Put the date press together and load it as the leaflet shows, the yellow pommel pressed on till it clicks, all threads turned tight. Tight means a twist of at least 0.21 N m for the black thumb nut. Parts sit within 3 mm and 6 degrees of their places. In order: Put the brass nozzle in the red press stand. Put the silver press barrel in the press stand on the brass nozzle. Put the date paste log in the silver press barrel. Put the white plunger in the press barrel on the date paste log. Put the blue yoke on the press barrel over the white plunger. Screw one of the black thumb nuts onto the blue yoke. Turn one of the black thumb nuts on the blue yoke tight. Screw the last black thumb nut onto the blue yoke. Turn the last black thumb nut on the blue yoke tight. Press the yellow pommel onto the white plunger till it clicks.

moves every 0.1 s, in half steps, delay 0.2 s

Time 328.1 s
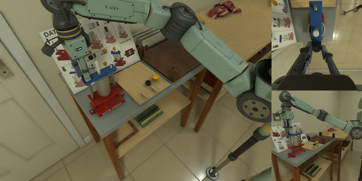C547 R452592355500600500542500409028e533562381

R502500504501610497500
R502498504499608498500
R502498504500610500500
R502498504502610499500
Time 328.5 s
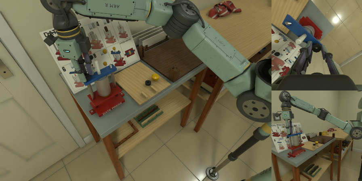C547 R452592355500600500464500407028e535559380

R502498504500612500500e504492498
R502498504500610500500e501502502
R502498504500610500500
R504498503500610500500e498502501
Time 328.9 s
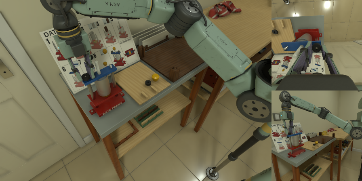C547 R452592355500600500408500460028e535557379

R504498503500610500500
R504498503499604498500
R501498502499568498500
hold
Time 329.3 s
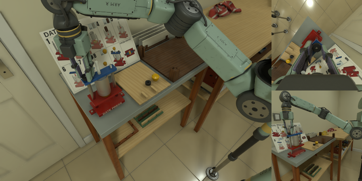C547 R452592355499600500406499535028e536556379

hold
hold
R500498500500504500510
R500498500500504500509
hold
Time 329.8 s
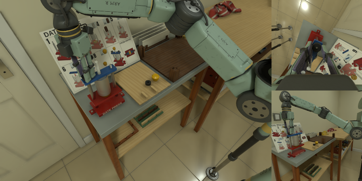C547 R452592355500600500411500545028e536556378

hold
hold
hold
R500490500
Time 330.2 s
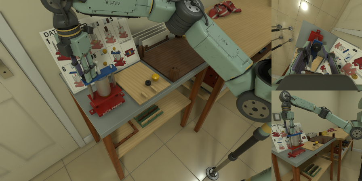C547 R452592355500600500412500547037e536556378

R500472500
R506448499500492500500
R517428498500480500500
R533438498500462500500e514482501
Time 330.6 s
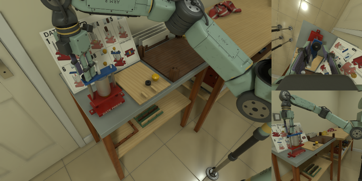C547 R452588355500600500411500547037e536554376

R551472498500440500500e533492532
R563506498502426499500e547504554
R567520498500422500500
R565524499500420500500
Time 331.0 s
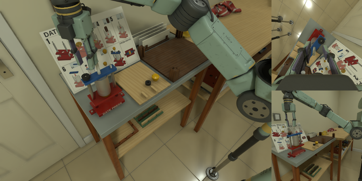C547 R460579355500600500401500515037e542551381

R561528504499422498500
R555530509499422498500
R553534515499420498500
R549536519499422498500
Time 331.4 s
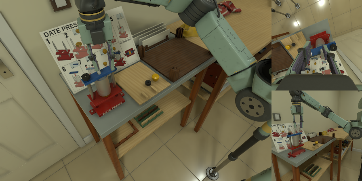C547 R473584355499600500409499459037e551556393

R546540523501424497500
R544542527501422497500
R539544531499420498500e538538537
R537544535499422498500e546526532
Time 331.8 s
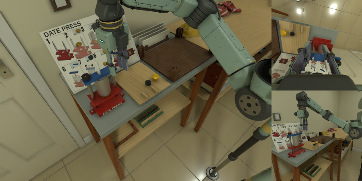C547 R484592360500600501446500416037e558565402

R536548538500422500500e554516528
R533546537500422500500e550518526
R534548538499422498500e552518525
R534546538499422498500e548520522
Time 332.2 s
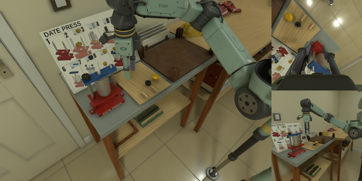C547 R491602367499600500500500400037e568570408

R533546537500422500500e551516518
R534548538500420500500e551522518
R533546537500422500500e550516514
R534548538500422500500e549526515
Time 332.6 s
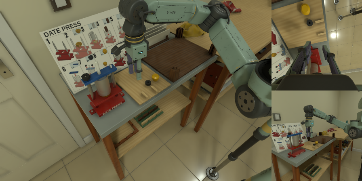C547 R498612375500600500554500416037e579574413

R534548538500422500500e550514509
R533546537500424500500e549522510
R530540534500430500500e540532511
R525532525500444500500e533524507
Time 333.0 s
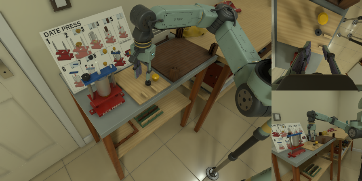C547 R506622384500600500591500459037e590578416

R517522518502462499500e525498500
R510512510502478499500e516484496
Re507486496
hold
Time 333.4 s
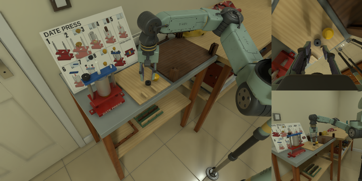C547 R510628388500600500600500494037e595580416

hold
hold
hold
R500512500500500500503
R500524500
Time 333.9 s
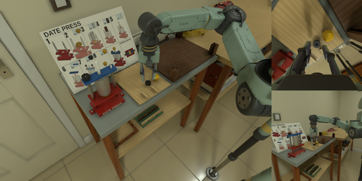C547 R510628389500600500600500495037e596579416

R500534500
R500536500
R500532500
R500522500
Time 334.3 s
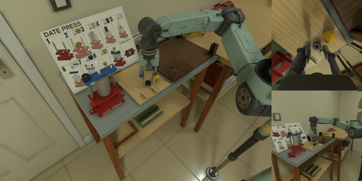C547 R510634389500600500600500495040e596582417

R500510500
hold
hold
R500500500500500500460
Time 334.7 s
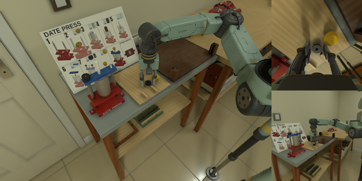C547 R510637389500600500600500495040e596583417

hold
hold
hold
hold
hold
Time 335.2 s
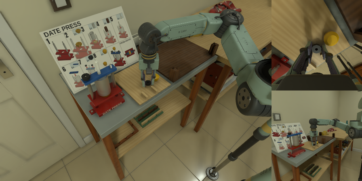C547 R510637389500600500600500495028e596584417

R500496500
R499480498500498500500
R496460500500494500500
R486432499500484500500
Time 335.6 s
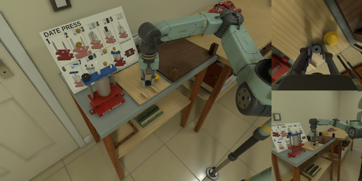C547 R510636389500600500600500496028e596583417

R473412496500470500500
R458404493500452500500
R445406491500438500500
R437412488500430500500
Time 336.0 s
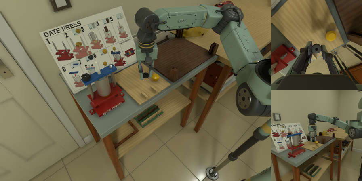C547 R505619388500600500599500517028e589576415

R434414487500424500500
R434420483502424499500e426454467
R431420478503422501500e428446459
R434426469501422502500e426460458
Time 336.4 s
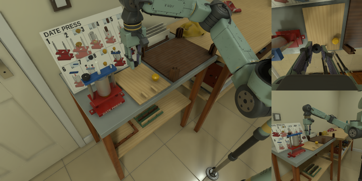C547 R492601385501600499576500565028e573570410

R434430461501422502500
R439442453501426502500
R447452451501434502500
R461468462500452500500
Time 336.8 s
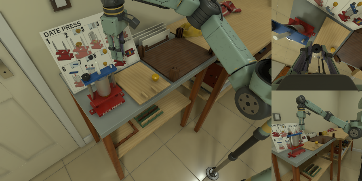C547 R478586377500600500531500595028e557563400

R475482475500472500500
R489494488500488500500
hold
R500500500
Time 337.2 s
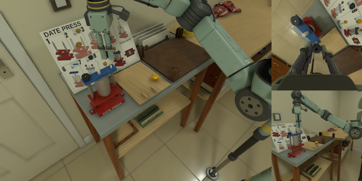C547 R472581371500600500506500600028e549561395

hold
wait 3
R500502500500494500500
R500504500500490500500
R501506502500486500500
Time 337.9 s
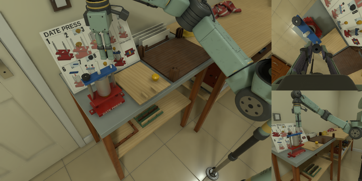C547 R472581371500600500505500600028e549562395

R501506502500484500500
R501508502500482500500
R500512500500482500500
R500518500500484500500
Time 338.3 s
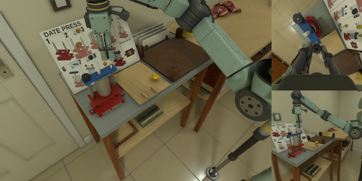C547 R472583371500600500494500600028e549563396

R500524500500486500500
R501528502500492500500
R501528502
R500524500
